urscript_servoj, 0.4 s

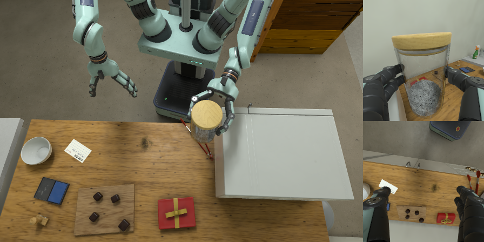R joints -16 23 4 85 -44 77 -106, 637 -134 1177, 23 8 -97, -34 94 0, 152, tips 0 -92 177, 15 91 178, -15 91 178. L joints -24 4 -33 121 -32 -30 112, 701 290 1281, 96 -21 -17, -21 -98 0, 92, tips 0 59 177, 15 -55 178, -15 -55 178. Torso joints 520. Camera 978 298 1975, -35 -12 -93, -29 96 -2
servoj([-0.2813, 0.4077, 0.0655, 1.4910, -0.7681, 1.3426, -1.8471]) # right
rq_move(0) # right
set_thumb([0.000, -0.092, 0.177]) # right
set_index([0.015, 0.091, 0.178]) # right
set_middle([-0.015, 0.091, 0.178]) # right
servoj([-0.4225, 0.0669, -0.5680, 2.1113, -0.5554, -0.5294, 1.9563]) # left
rq_move(101) # left
set_thumb([0.000, 0.059, 0.177]) # left
set_index([0.015, -0.055, 0.178]) # left
set_middle([-0.015, -0.055, 0.178]) # left
set_torso([0.520])

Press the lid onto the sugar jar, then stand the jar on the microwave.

servoj([-0.2814, 0.4068, 0.0654, 1.4926, -0.7683, 1.3412, -1.8460]) # right
set_middle([-0.015, 0.090, 0.178]) # right
servoj([-0.3288, -0.0310, -0.6187, 2.0225, -1.0107, -0.4773, 2.3300]) # left
rq_move(126) # left
set_thumb([0.000, 0.024, 0.172]) # left
set_index([0.015, -0.026, 0.174]) # left
set_middle([-0.015, -0.025, 0.174]) # left
